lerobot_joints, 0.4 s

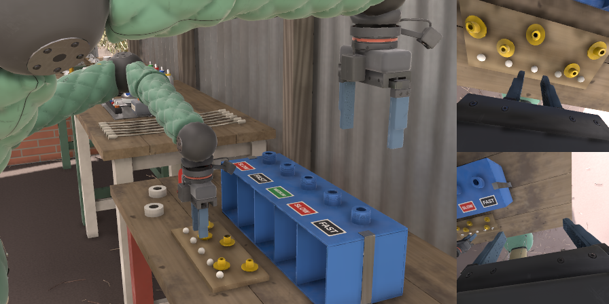R joints -23 133 32 96 128 -88 26, 721 -439 399, 0 0 -100, 0 -100 0, 110. L joints 104 32 -103 122 97 -79 89, 595 5 74, 0 0 -100, 0 -100 0, 32. Torso joints 479. Base. Camera 236 -1101 611, 35 89 -29, 93 -37 -2
{"right_j1.pos": -22.9, "right_j2.pos": 132.5, "right_j3.pos": 32.3, "right_j4.pos": 95.9, "right_j5.pos": 128.4, "right_j6.pos": -87.9, "right_j7.pos": 25.7, "right_grip.pos": 100, "left_j1.pos": 103.9, "left_j2.pos": 31.8, "left_j3.pos": -102.8, "left_j4.pos": 122.4, "left_j5.pos": 96.8, "left_j6.pos": -79.2, "left_j7.pos": 88.6, "left_grip.pos": 29, "t1.pos": 479.1, "forward.pos": 0.0, "left.pos": 0.0, "turn_left.pos": 0.0}

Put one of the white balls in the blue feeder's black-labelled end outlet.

{"right_j1.pos": -22.9, "right_j2.pos": 132.5, "right_j3.pos": 32.3, "right_j4.pos": 95.9, "right_j5.pos": 128.4, "right_j6.pos": -87.9, "right_j7.pos": 25.7, "right_grip.pos": 100, "left_j1.pos": 102.9, "left_j2.pos": 31.1, "left_j3.pos": -103.4, "left_j4.pos": 122.4, "left_j5.pos": 95.3, "left_j6.pos": -78.4, "left_j7.pos": 89.5, "left_grip.pos": 29, "t1.pos": 479.1, "forward.pos": 0.1, "left.pos": 0.0, "turn_left.pos": 0.0}
